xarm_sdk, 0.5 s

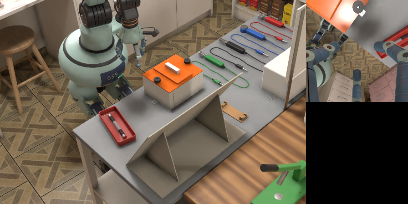R 334 -97 206, 1 0 -100, 14 -99 0, 70, tips 0 -43 147, 37 21 147, -37 21 147. Base. Camera 1427 -917 1218, -57 47 -67, 68 73 -7
arm.set_servo_cartesian([333.6, -97.0, 205.8, 179.7, -0.6, 8.3])
arm.set_gripper_position(417)
arm.move_thumb(0.0, -43.1, 146.5)
arm.move_index(37.2, 21.3, 146.7)
arm.move_middle(-36.9, 21.4, 146.8)
base.move(0.0, 0.0, 0.0)

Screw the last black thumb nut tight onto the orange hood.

arm.set_servo_cartesian([317.3, -109.5, 211.6, 179.6, -0.1, 8.3])
arm.set_gripper_position(419)
arm.move_thumb(0.0, -42.8, 146.4)
arm.move_index(36.8, 21.2, 146.4)
arm.move_middle(-37.3, 21.9, 146.7)
base.move(-0.2, -0.2, 0.0)
